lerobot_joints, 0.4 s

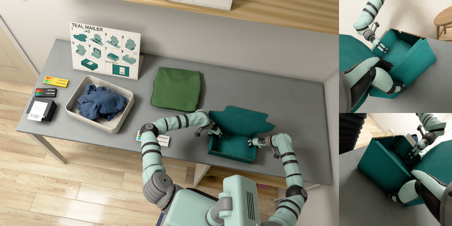R joints 59 36 -47 58 124 -85 -53, 556 -146 13, 0 5 -100, -9 99 5, 4, tips 12 32 103, 17 48 103, 3 50 104. L joints 62 46 -63 86 108 -58 -23, 515 85 40, 1 -3 -100, -19 98 -3, 21, tips 13 -23 103, 18 -57 105, 3 -58 105. Torso joints 245. Base. Camera -124 168 1496, 41 13 -90, 39 -92 5
{"right_j1.pos": 59.1, "right_j2.pos": 35.9, "right_j3.pos": -47.2, "right_j4.pos": 57.8, "right_j5.pos": 124.4, "right_j6.pos": -85.1, "right_j7.pos": -53.1, "right_grip.pos": 6, "right_thumb_x.pos": 12.4, "right_thumb_y.pos": 31.6, "right_thumb_z.pos": 103.0, "right_index_x.pos": 17.2, "right_index_y.pos": 47.6, "right_index_z.pos": 103.4, "right_middle_x.pos": 3.2, "right_middle_y.pos": 49.6, "right_middle_z.pos": 103.7, "left_j1.pos": 62.1, "left_j2.pos": 46.0, "left_j3.pos": -62.6, "left_j4.pos": 86.3, "left_j5.pos": 108.4, "left_j6.pos": -58.0, "left_j7.pos": -23.1, "left_grip.pos": 27, "left_thumb_x.pos": 13.3, "left_thumb_y.pos": -23.5, "left_thumb_z.pos": 103.1, "left_index_x.pos": 17.8, "left_index_y.pos": -57.0, "left_index_z.pos": 105.1, "left_middle_x.pos": 3.2, "left_middle_y.pos": -57.8, "left_middle_z.pos": 104.5, "t1.pos": 245.1, "forward.pos": 0.0, "left.pos": 0.0, "turn_left.pos": 0.0}

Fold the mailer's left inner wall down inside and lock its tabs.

{"right_j1.pos": 58.8, "right_j2.pos": 35.6, "right_j3.pos": -47.0, "right_j4.pos": 56.9, "right_j5.pos": 124.4, "right_j6.pos": -85.0, "right_j7.pos": -54.0, "right_grip.pos": 0, "right_thumb_x.pos": 14.8, "right_thumb_y.pos": 49.4, "right_thumb_z.pos": 95.1, "right_index_x.pos": 17.4, "right_index_y.pos": 39.2, "right_index_z.pos": 100.3, "right_middle_x.pos": 3.5, "right_middle_y.pos": 46.1, "right_middle_z.pos": 101.6, "left_j1.pos": 61.4, "left_j2.pos": 45.5, "left_j3.pos": -62.6, "left_j4.pos": 85.4, "left_j5.pos": 108.3, "left_j6.pos": -57.7, "left_j7.pos": -24.2, "left_grip.pos": 0, "left_thumb_x.pos": 14.3, "left_thumb_y.pos": -36.6, "left_thumb_z.pos": 99.7, "left_index_x.pos": 16.8, "left_index_y.pos": -38.0, "left_index_z.pos": 100.1, "left_middle_x.pos": 3.2, "left_middle_y.pos": -45.8, "left_middle_z.pos": 102.5, "t1.pos": 244.7, "forward.pos": 0.0, "left.pos": 0.0, "turn_left.pos": 0.0}
